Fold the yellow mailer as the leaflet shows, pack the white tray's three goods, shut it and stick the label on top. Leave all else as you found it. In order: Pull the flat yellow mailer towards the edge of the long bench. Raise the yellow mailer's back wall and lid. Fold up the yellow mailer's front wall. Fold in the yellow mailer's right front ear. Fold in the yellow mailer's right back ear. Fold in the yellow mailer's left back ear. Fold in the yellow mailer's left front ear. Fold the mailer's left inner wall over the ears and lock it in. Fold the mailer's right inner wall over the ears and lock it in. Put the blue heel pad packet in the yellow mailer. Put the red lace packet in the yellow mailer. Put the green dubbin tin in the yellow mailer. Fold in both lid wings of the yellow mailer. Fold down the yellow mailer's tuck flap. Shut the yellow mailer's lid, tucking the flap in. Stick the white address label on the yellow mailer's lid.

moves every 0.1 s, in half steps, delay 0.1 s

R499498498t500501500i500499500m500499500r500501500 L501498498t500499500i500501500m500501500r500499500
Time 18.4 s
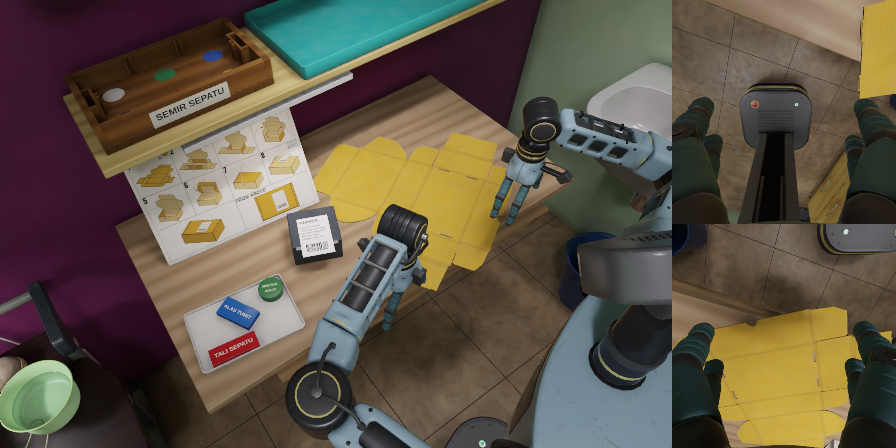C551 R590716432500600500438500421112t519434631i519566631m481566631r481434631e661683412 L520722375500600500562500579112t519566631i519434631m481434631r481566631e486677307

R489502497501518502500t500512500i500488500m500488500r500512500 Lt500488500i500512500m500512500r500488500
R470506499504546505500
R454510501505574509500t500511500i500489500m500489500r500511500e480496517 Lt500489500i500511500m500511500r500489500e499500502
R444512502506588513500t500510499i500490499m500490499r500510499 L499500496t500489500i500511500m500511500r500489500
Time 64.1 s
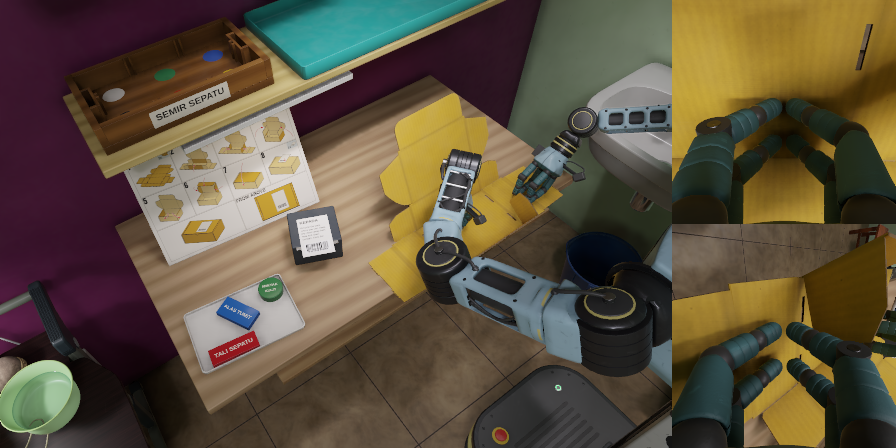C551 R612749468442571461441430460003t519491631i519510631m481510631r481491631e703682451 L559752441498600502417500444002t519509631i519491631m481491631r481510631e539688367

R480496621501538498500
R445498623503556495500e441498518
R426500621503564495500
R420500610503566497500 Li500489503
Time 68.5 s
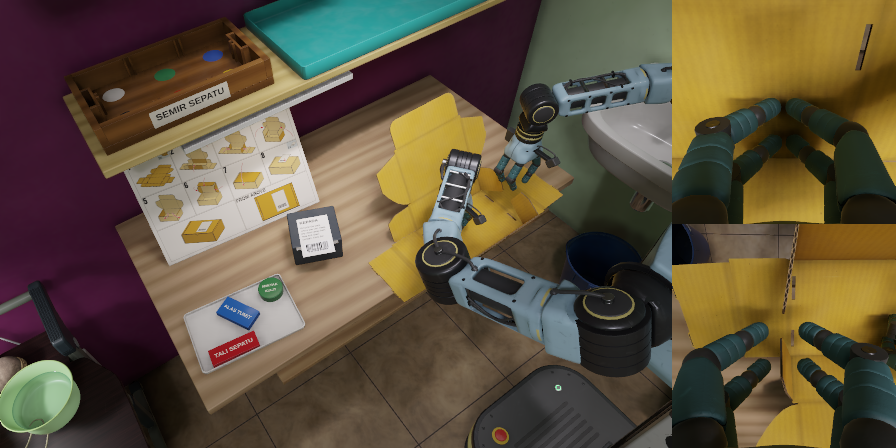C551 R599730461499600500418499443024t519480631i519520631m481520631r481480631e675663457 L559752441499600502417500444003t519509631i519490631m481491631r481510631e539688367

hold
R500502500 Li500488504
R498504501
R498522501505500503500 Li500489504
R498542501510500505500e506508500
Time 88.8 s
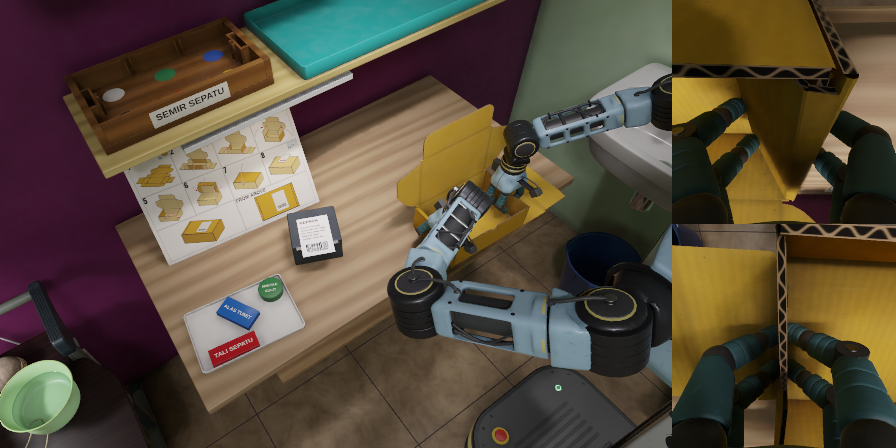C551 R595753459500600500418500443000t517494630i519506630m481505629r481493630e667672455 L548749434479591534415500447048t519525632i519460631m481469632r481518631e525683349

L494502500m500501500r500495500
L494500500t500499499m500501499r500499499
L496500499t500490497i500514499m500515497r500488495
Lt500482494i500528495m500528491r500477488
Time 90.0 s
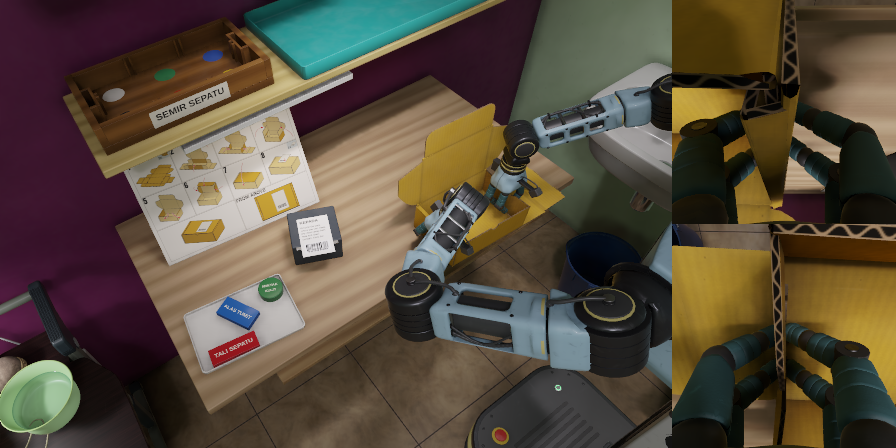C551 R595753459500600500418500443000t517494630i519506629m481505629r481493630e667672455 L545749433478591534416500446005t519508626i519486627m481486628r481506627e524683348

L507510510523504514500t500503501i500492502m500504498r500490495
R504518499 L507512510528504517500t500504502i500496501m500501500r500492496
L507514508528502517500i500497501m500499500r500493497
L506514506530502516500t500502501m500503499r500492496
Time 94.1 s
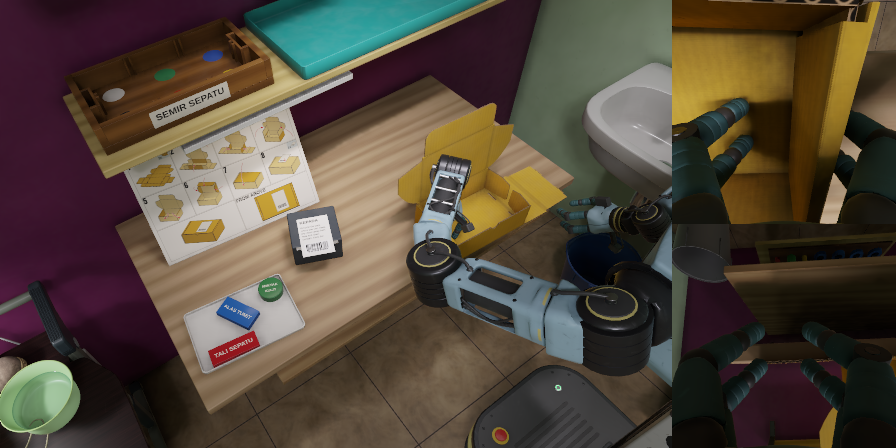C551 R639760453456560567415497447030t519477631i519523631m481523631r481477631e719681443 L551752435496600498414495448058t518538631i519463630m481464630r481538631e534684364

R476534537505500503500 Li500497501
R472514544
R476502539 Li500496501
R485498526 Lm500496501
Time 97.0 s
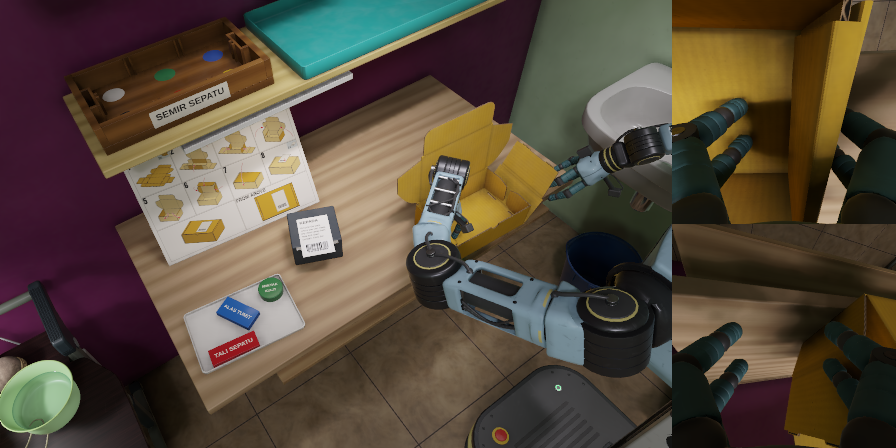C551 R626740465440577522443479420067t519458631i519542631m481544631r481458631e726665441 L551752435497600498414496448059t518538631i519462630m481463631r481538631e534684363

R421458501425498495500e416482555
R424466498424506490500e409488553 Li500494502
R432470496428516482500
R441474497436528474500
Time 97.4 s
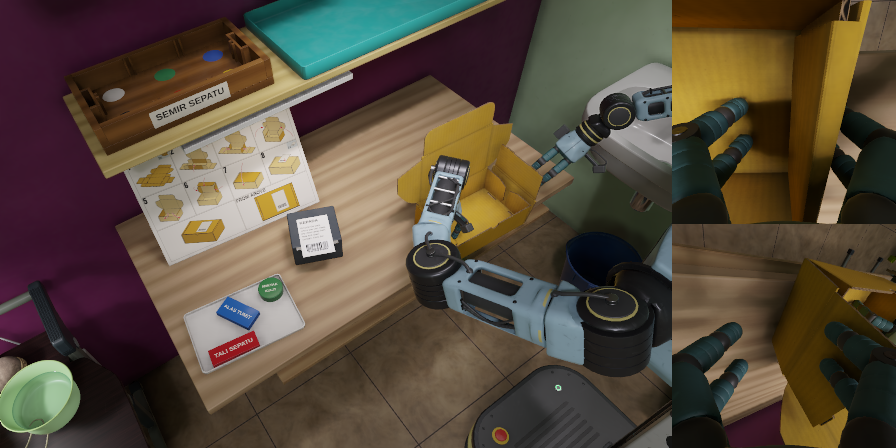C551 R614732465441580489446450432067t519458631i519542631m481541631r481458631e714661450 L551752435497600499414497448059t518538631i519462631m481463631r481538631e534684363

R458480498451530471500
R475488499 Lm500491501
Rm500502500
Li500494501
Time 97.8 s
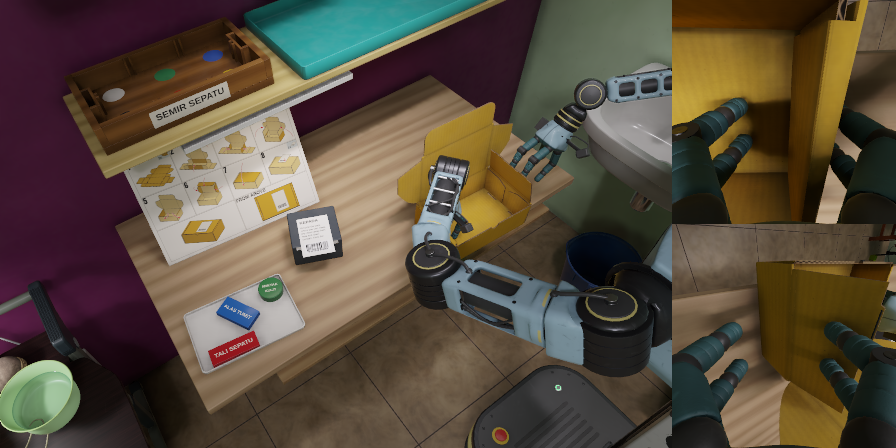C551 R606728464450582472430442459067t519458631i519541631m481541631r481458631e701659455 L551752435497600499414497448059t518538631i519462631m481462632r481538631e534684363

Ri500502500 Lm500491500
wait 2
Ri500503500
R489500497503500491500
R471498488513500475500 Li500495501
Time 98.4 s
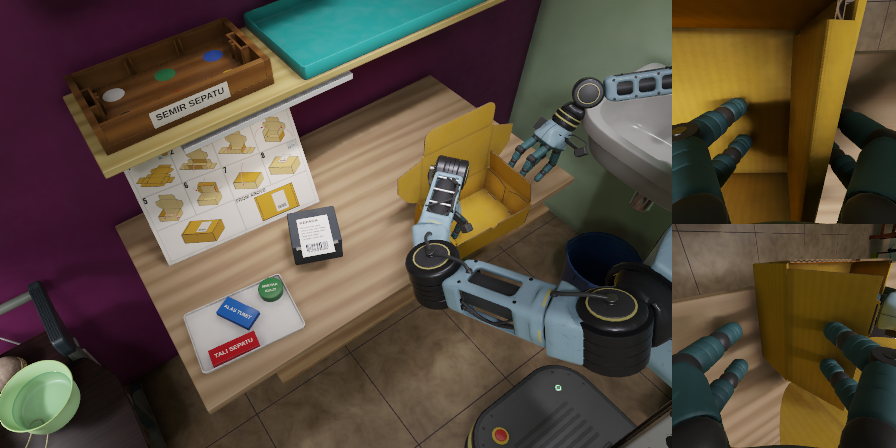C551 R606728464450582472429442459067t519458631i519541631m481542631r481458631e701659455 L551752435497600498414497448059t518538631i519462631m481462631r481538631e534684363

R452502479523500458500m500502500e402446515
R436510469529500445500i500503500
R434522468533500442500 Li500494501
R441536470533500444500
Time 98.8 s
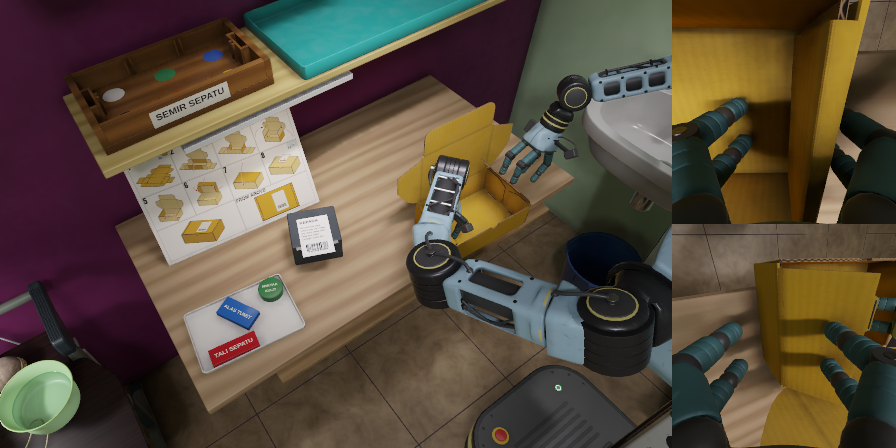C551 R601728462465592480420460455067t519458631i519541631m481542631r481458631e689653457 L551752435497600498414497448059t518537631i519462631m481463631r481538631e534684363

R453540477532502453500i500503500
R466536485531502465500
R482534495531502478500
R492532502527502494500m500499500
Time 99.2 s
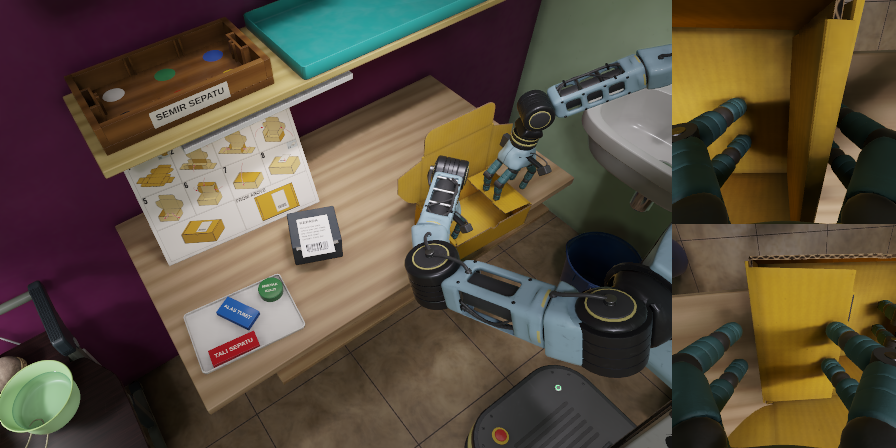C551 R593734458492600497413492451069t519458631i519543631m481543631r481458631e667648455 L551752435497600498414497448060t518538631i519461631m481462631r481538631e534684363

R500538506524500503500t500504500i500496500m500495500r500505500e489504497 Li500496501
R502542508522500510500e504522505
R503542511520500511500t500504500i500495500m500495500e509530508
R503536511518500511500t500504500i500495500m500495500r500505500e515524508
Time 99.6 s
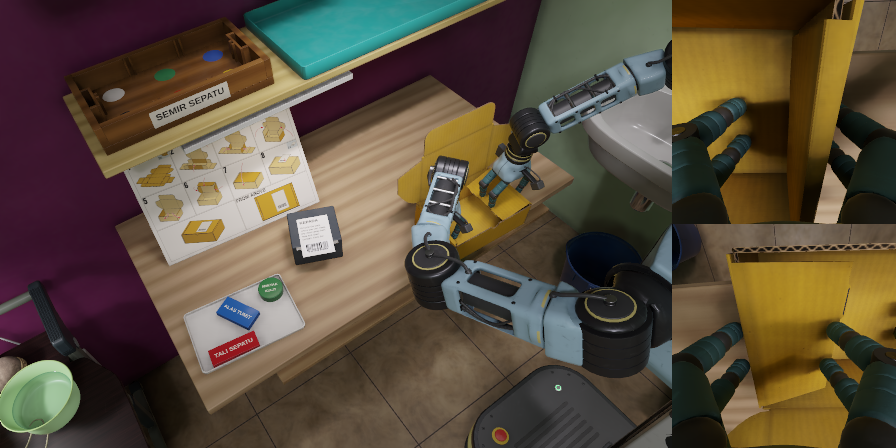C551 R592739458494599511413500451066t519460631i519542631m481540631r481461631e662648454 L551752435497600498414497448060t518538631i519461631m481461631r481538631e534684363

R504530513518500511500t500505500i500495500m500495500r500505500e512522507
R504526513518500511500t500505500i500499500m500495500r500505500e510520505 Li500497501
R504522513520500511500t500505500m500495500r500505500e512516505
R504520513519500509500t500505500i500501500m500495500r500505500e512518505
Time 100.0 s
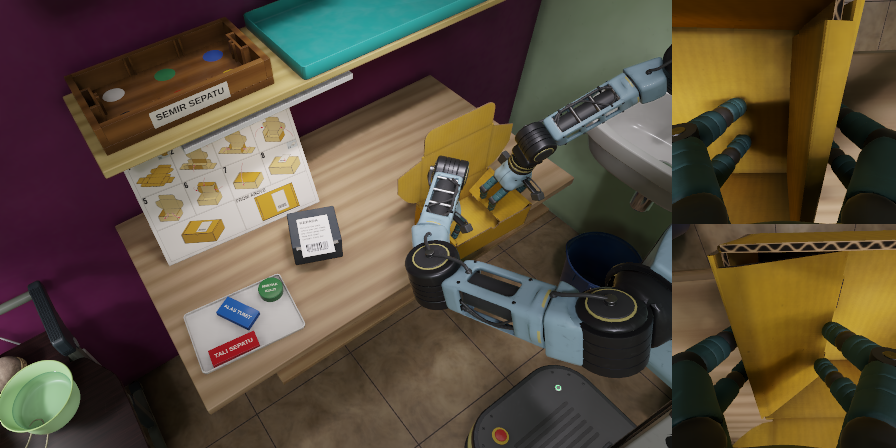C551 R592745460487597523413500450057t519466631i519539631m481535631r481466631e665653455 L551752435497600499414497448060t518538631i519461631m481461631r481538631e534684363

R504516513519500509500t500505500m500495500r500505500e512520505 Lm500493501
R502514512517500509500t500506500m500495500r500505500e512522505
R503512511516500510500t500506500m500495500r500506500
R503512510t500506500m500499500r500506500 Li500498501
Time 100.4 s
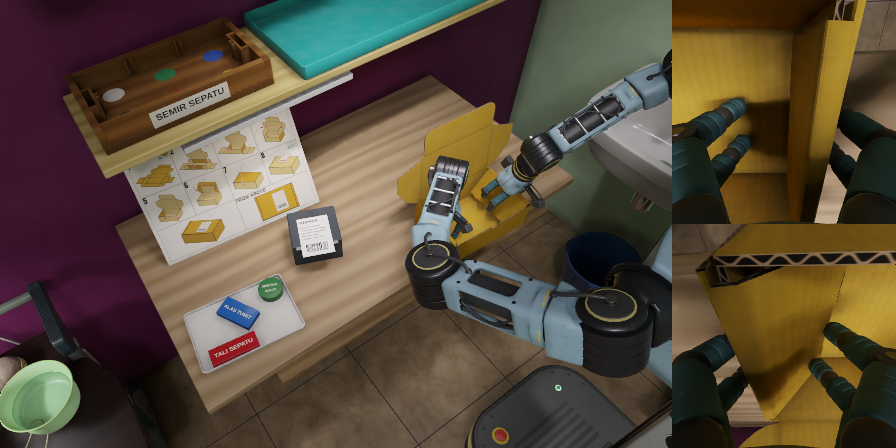C551 R593747462482593531413500450053t519471631i519541631m481530631r481471631e666655456 L551752435497600499414497448060t518538631i519461631m481462631r481538631e534684363

R507510508t500506500m500501500r500506500
R506508506t500506500r500506500 Li500498502
R506506506t500500499r500506500
R506504506r500506500
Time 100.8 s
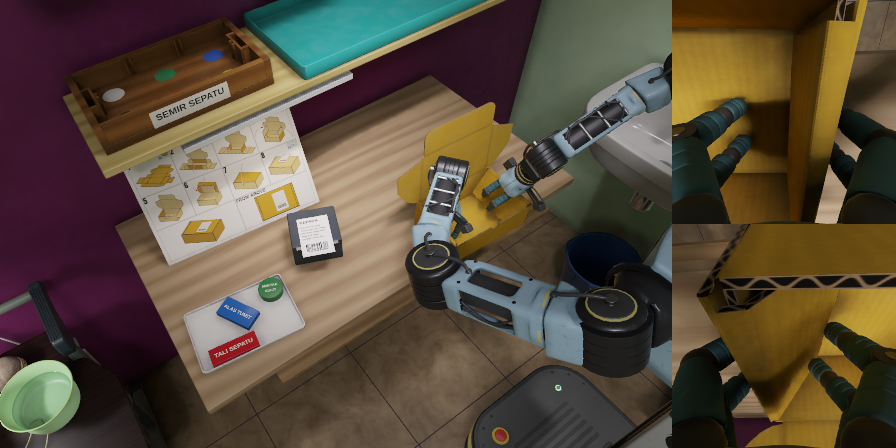C551 R594748463479591535413500450046t519479632i519541631m481531631r481478631e668657456 L551752435497600499414497448059t518538631i519462631m481462631r481538631e534684363

Rt500498500r500506500
R506502506t500501500r500502499
Rt500509498i500485499m500485497r500513495
R506502506t500517493i500471495m500472491r500524488
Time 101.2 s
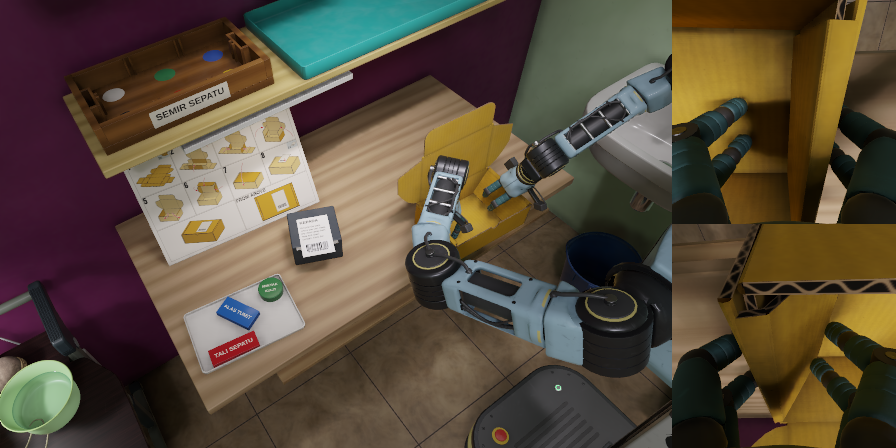C551 R595748464479591535413500450047t519478631i519541631m481532631r481483631e669657456 L551752435497600498414497448059t518538631i519462631m481462631r481538631e534684363

Rt500521491i500462491m500464486r500531483
Rt500515493i500472491r500527484
Rt500515494i500476492m500472488r500529483
Ri500483494m500476490
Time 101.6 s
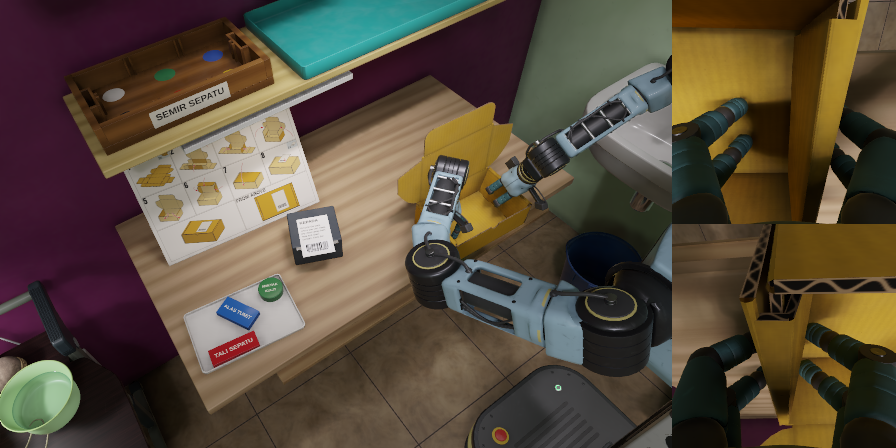C551 R596749465480591535413500451010t519491626i519517628m481515628r481492628e670657457 L551752435497600498414497449059t518538631i519462631m481463631r481538631e534684363

Rt500513496i500487495r500527485 Lm500491501
R494496495500500500500i500486494m500480491r500526485 Li500496501
Rt500512495 Lm500490501
Rt500512494i500485493m500479490r500526483
R493498496501500502500t500510495i500487494m500481491r500523486
R494500495510500505500t500507497i500492497m500486494r500519490 L499522496i500495501m500489500
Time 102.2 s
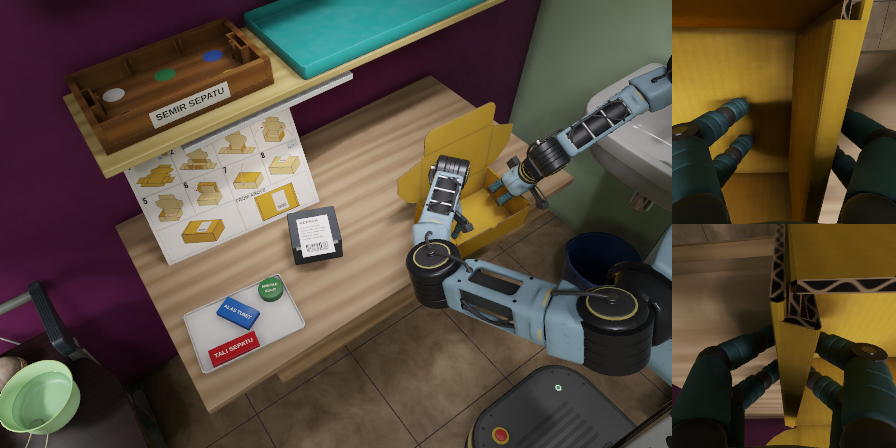C551 R596749465480591536413500451004t519494627i519514627m481514628r481494629e670657457 L551752435497600498414497448058t518538631i519463631m481463631r481538631e534684363

R496504495518500511500t500505498i500495498m500489496r500516492 L499520496
R494510495526500515500t500504499i500497499m500492497r500514493e505524503
R494514495528498517500t500502500i500499500m500493498r500512494e509542502 Le509504508
R493518498529498518500t500501500i500501500m500494498r500511494
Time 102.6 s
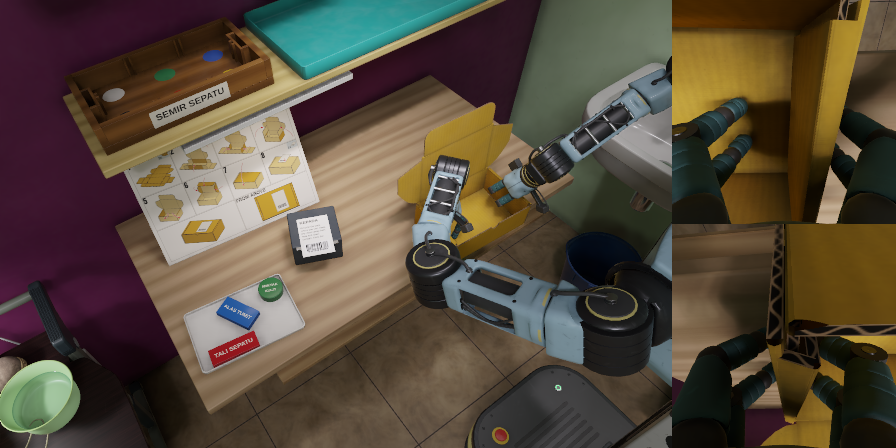C551 R596749465476586544413501451004t519493628i519514627m481515629r481494629e670659457 L551752435497600498415496448059t518538631i519462631m481462631r481538631e534684363

R493520498529498518500t500501500i500502500m500496498r500510495
R493516498521500514500t500501500i500503501m500498499r500508496
Rt500500501r500507497 L499520498
Rt500501499i500503501m500494498r500509496
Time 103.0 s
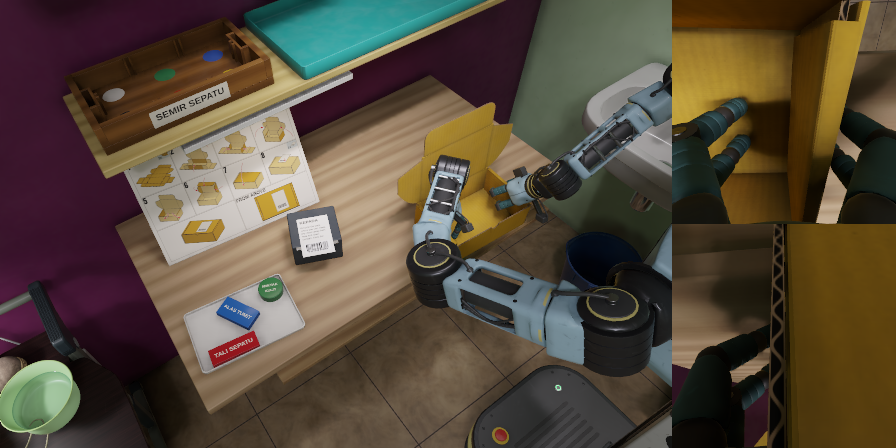C551 R596750465469578555413500451007t519492628i519516627m481515629r481493629e671664457 L551752435496600498415496448059t518538631i519462631m481461631r481538631e534684363

Rt500502499i500502501 Lm500492501
Rm500495498r500509496
Rt500503499i500499500m500494497r500510495 Lm500493501
R495508497504500501500t500508497i500491497m500486494r500517491 L498500501497502505500
R494498500499500496500t500510496i500488496m500484493r500520489 L495468504495504506500
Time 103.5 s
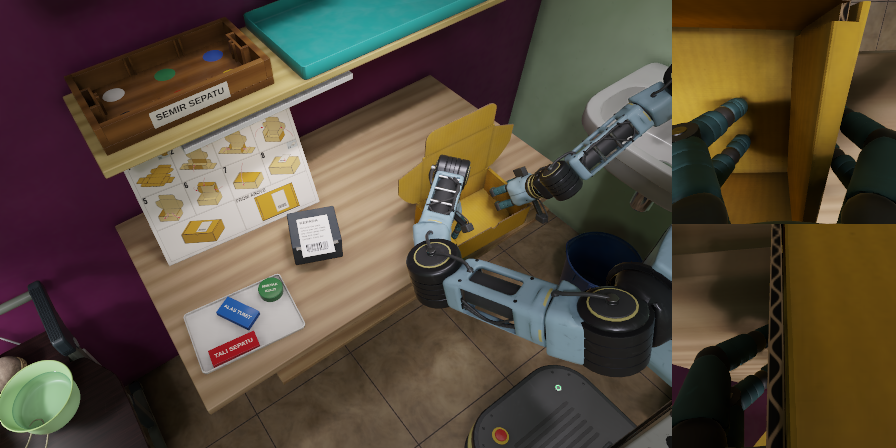C551 R596750465469578554413499451010t519492628i519518629m481514629r481493629e672664457 L551752435496600498415496448059t518538631i519462631m481461631r481538631e534684363

R487490504494498495500m500483493r500520489 L494424506497506505500
R479484513495498497500t500508496m500483492 L493376504i500500499m500500499e483442505
R469484522498496499500m500482492 L486360490i500502499e473436494
R461488531500496500500i500491496 L472372475501496502500i500503499m500507499
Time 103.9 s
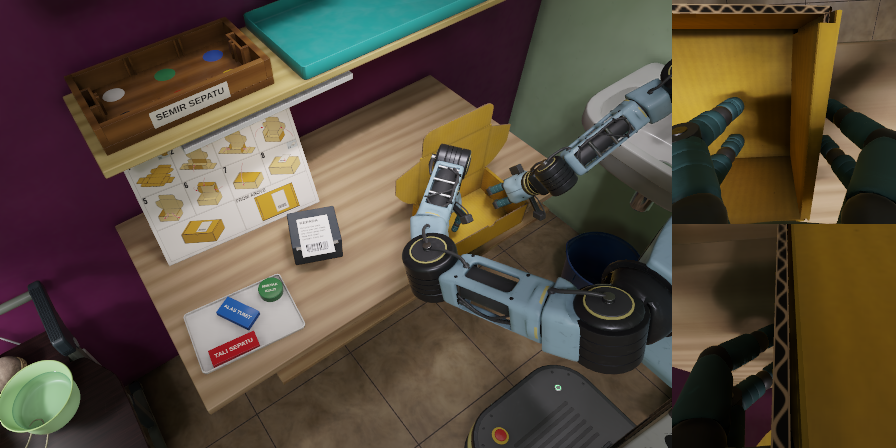C551 R594749466470581551413500450005t519494628i519515628m481515629r481495629e671662457 L550743436495600497413494450062t518538631i519459632m481455632r481538631e532680364

R455494539500494500500m500481491r500518490 L447404456500490500500m500504500
R450498542500494500500 L416440436500484500500i500502500m500505500
R451500544500494500500t500504498i500495498m500490496r500509495 L391468418499480498500
R452498542501494502500t500500501i500500501m500501500r500501500 L377486406501478498500
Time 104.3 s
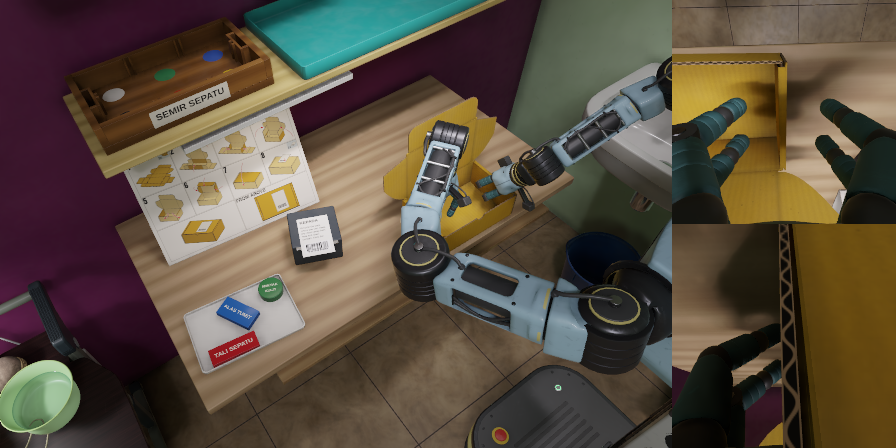C551 R587748472470581550415500448005t519494628i519515628m481515629r481495629e667662456 L543726431494600498415494447060t518538631i519461631m481460631r481538631e526672358

R464498532t500498500i500502500m500502500r500498500e472502492 L372492401501476498500e457488392
R479498519t500496500i500504500m500504500r500496500 L371494399502476499500e466486393
R495486504498498499500t500488501i500509501m500508501r500486501 L369494400502474499500e474484401
R508468491492500494500t500485502i500509502m500510502r500485502 L372494401502474499500
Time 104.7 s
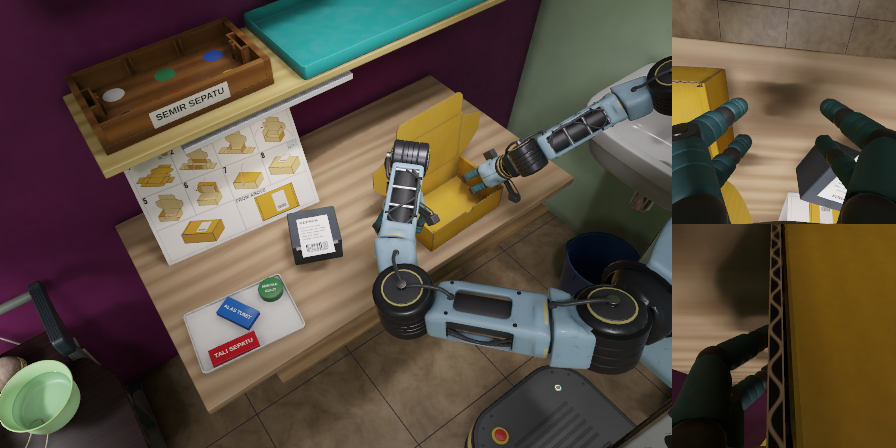C551 R580748478468581549416500445011t519490629i519518628m481519629r481492629e663662455 L520724413496600498424496435059t518538631i519462631m481462631r481538631e517670335

R513444481487500491500t500489502i500505502m500506501 L372494401501474498500
R516428476482500489500i500500502m500500501r500493501 L371494399500476500500
R518412476477500486500 L371494399500476500500
R525400478473500481500 L372494401500476500500
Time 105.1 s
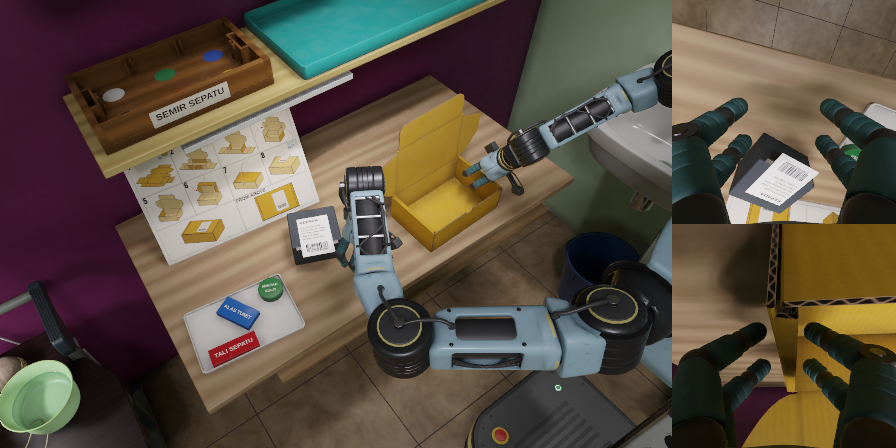C551 R581741476471585544416500445030t519478631i519524630m481525631r481479631e665657455 L501723399498600499433498426059t518538631i519462631m481462631r481538631e516668324

R541404477473494479500t500499500 L372494401502476499500
R566422476477486478500 L372492401502476499500
R596444473481478479500r500499500e578462503 L374492402502476499500
R622458469483472478500 L382494406500476500500
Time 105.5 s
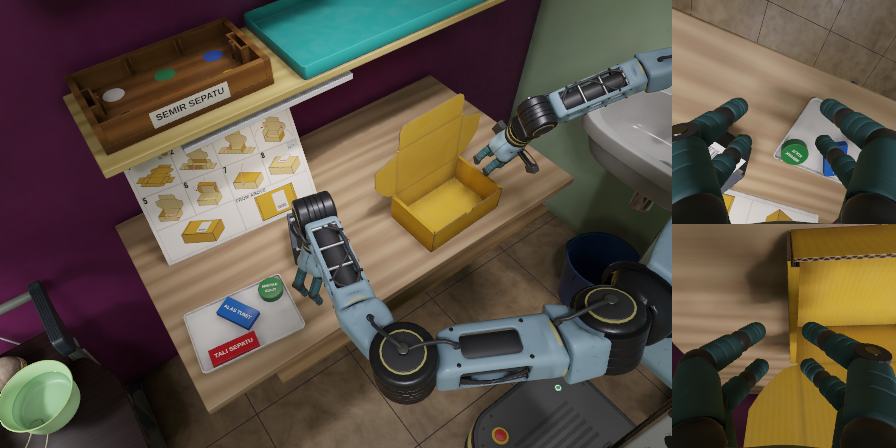C551 R589725472480593530419502442029t519477631i519523631m481523631r481478631e674648456 L477722381499600500444500417059t518538631i519462631m481462631r481538631e516667314

R641466468482468476500 L396494419500480500500
R648470465482464476500i500501500 L417496433500484500500
R651472467480462477500 L442496455500488500500
R653472466480462477500
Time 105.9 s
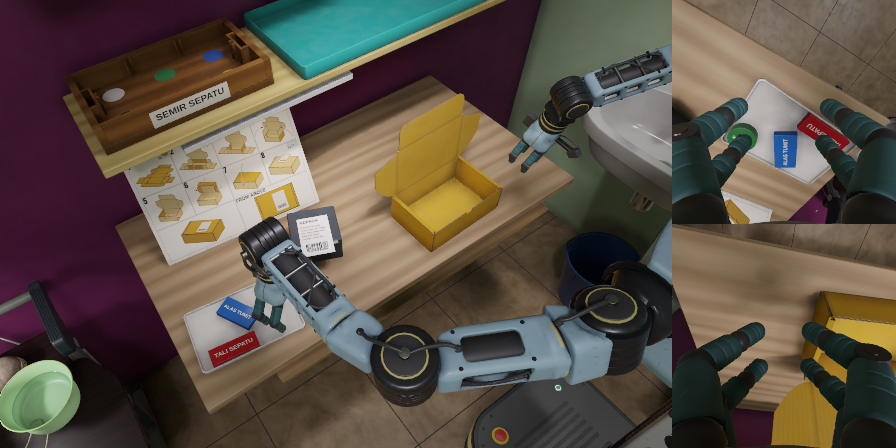C551 R607720467486597520429505430029t519477631i519523631m481523631r481477631e689645456 L461721369501600500453501412059t518538631i519462631m481462631r481538631e516666315

R648472465479464479500 L489498491499498502500
R643474467480466481500e611514458 L500498500
R625478470480470483500
R601482476485476486500
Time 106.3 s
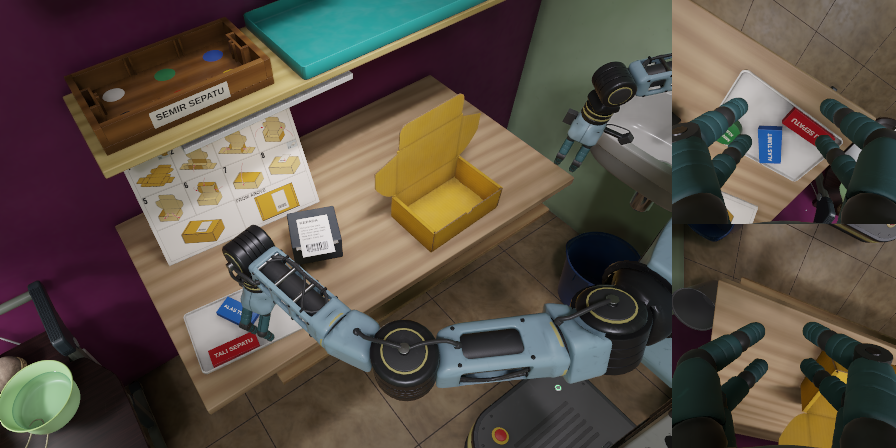C551 R631715462494599508445503416030t519477631i519523631m481523631r481477631e710647451 L457721366501600500456500410059t518538631i519462631m481462631r481538631e516666317

R569488481488482489500
R541494490
hold
hold
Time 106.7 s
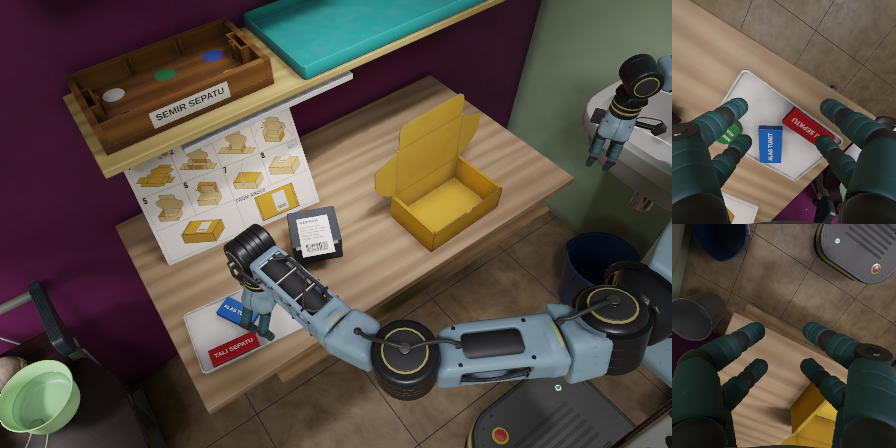C551 R645713458499600500456500410030t519477631i519523631m481523631r481477631e720650445 L457721366500600500456500410059t518538631i519462631m481462631r481538631e516666317

hold
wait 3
R504498499 L503496495
hold
hold
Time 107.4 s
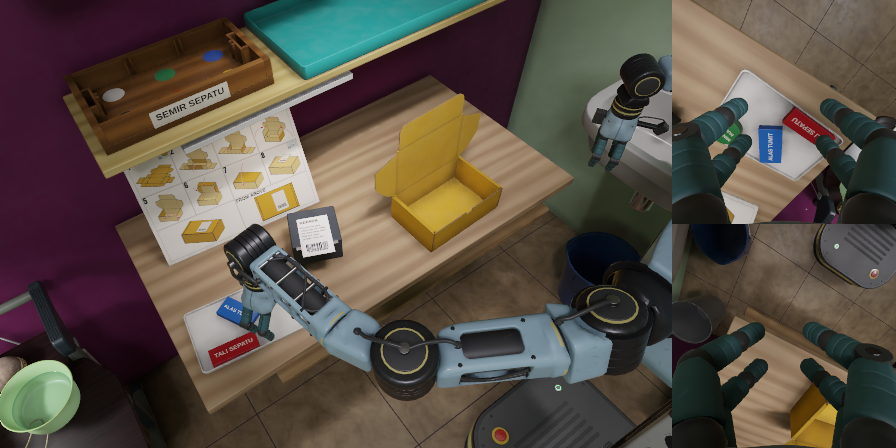C551 R645713458500600500456500410030t519477631i519523631m481523631r481477631e720650445 L457721366500600500456500410059t518538631i519462631m481462631r481538631e516666316

hold
hold
B502501499
B510506498
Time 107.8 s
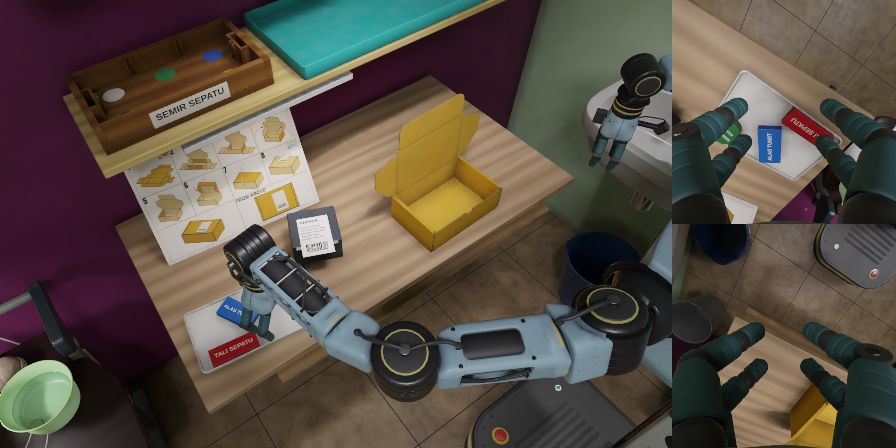C551 R645713458500600500456500410030t519477631i519523631m481523631r481477631e721650445 L457721366500600500456500410059t518538631i519462631m481462631r481538631e516666316

L502498499 B523513495
B536520491
B544525489
B546526489
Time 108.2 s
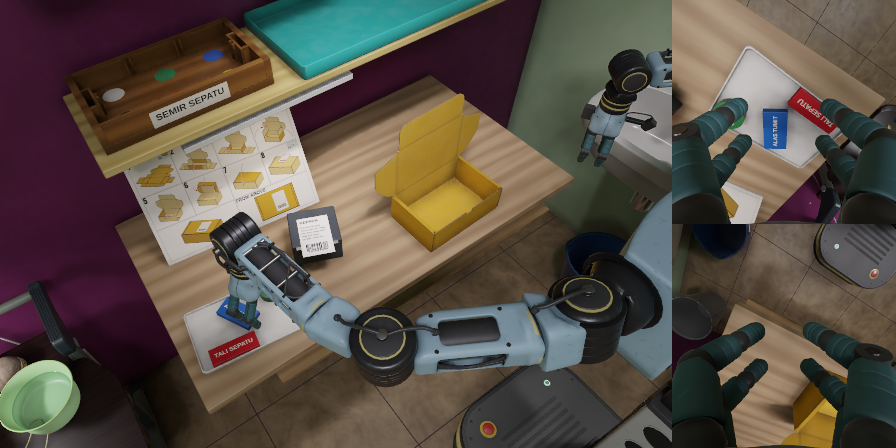C551 R635713465500600500454500411030t519477631i519523631m481523631r481477631e710650450 L445720376500600500454500411059t518538631i519462631m481462631r481538631e502666326

B542524490
B533518492
B519511495
hold
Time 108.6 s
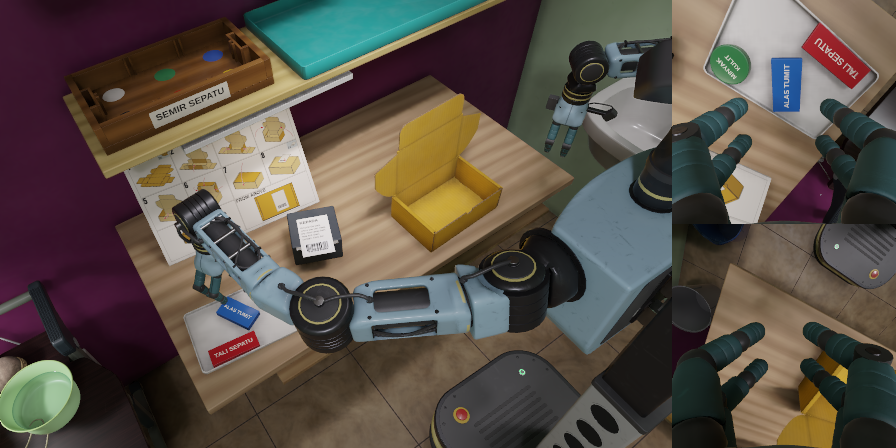C551 R623713472501600500452500412030t519477631i519523631m481523631r481477631e699650455 L431722388501600500452500412059t518538631i519462631m481462631r481538631e489666335

hold
hold
hold
hold
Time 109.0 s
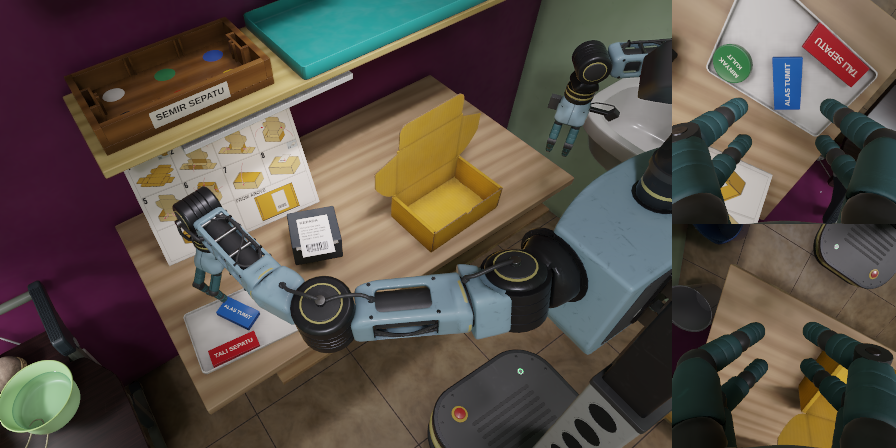C551 R624713471500600500452500412030t519477631i519523631m481523631r481477631e698650455 L432720388500600500452500413059t518538631i519462631m481462631r481538631e488666335

hold
hold
R505498496
hold
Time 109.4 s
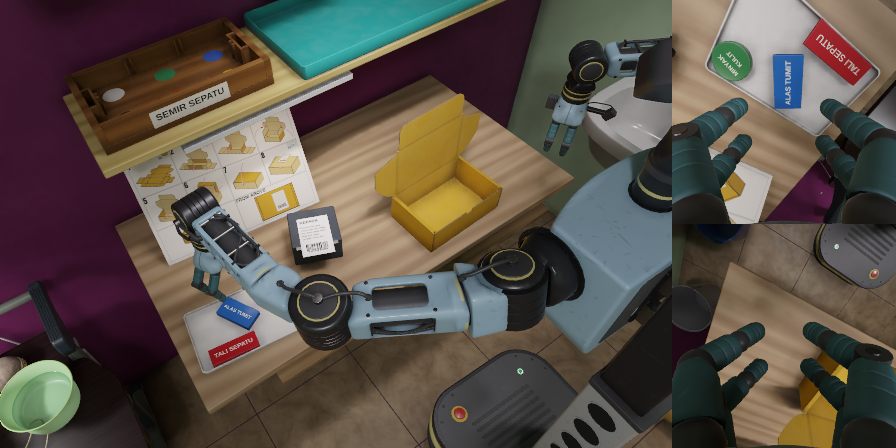C551 R624713472500600500452500412030t519477631i519523631m481523631r481477631e698650455 L431721388500600500452500413059t518538631i519462631m481462631r481538631e488666336

hold
hold
L502528499
L502554501
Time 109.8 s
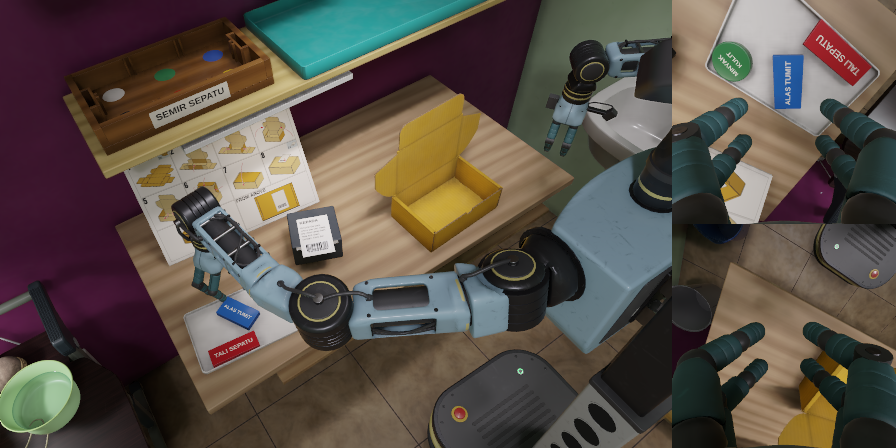C551 R624713472500600500452500412030t519477631i519523631m481523631r481477631e698650455 L431721388500600500452500413059t518538631i519462631m481462631r481538631e488666336

L502570501
L502566501
L502544501
L504522499
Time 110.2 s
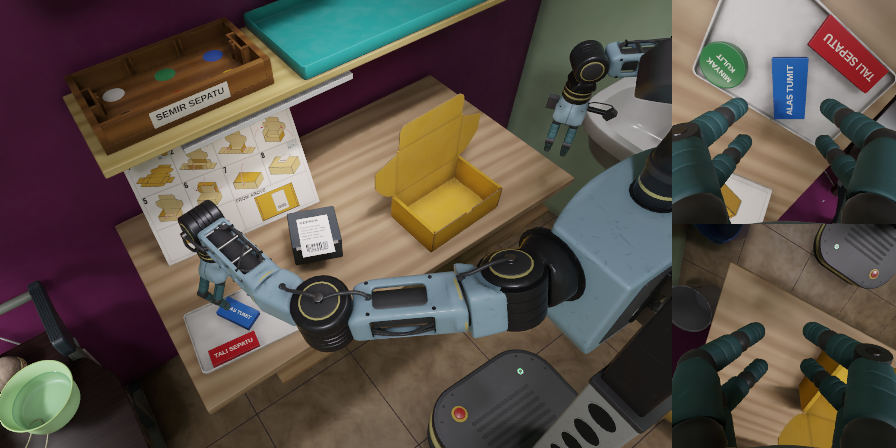C551 R624713472500600500452500412030t519477631i519523631m481523631r481477631e698650455 L431731389500600500452500413059t518538631i519462631m481462631r481538631e488669337

hold
hold
hold
hold
L500528494t500499500i500501500m500501500r500499500
